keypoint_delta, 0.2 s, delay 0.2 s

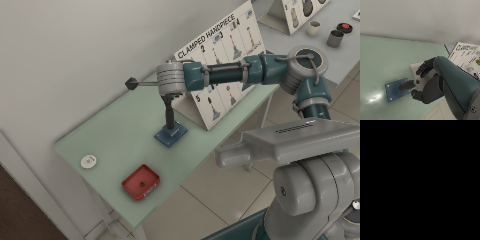R -52 702 648, 0 100 0, -4 0 100, 40, tips 15 19 124, 24 74 126, 7 74 125, -10 40 66, -22 39 59. Base. Camera 864, -2 77 64, 100 3 0

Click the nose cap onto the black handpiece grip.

R519443483500501505500501496t500501500i500500500m500500500r500500500l500500500 B500500500
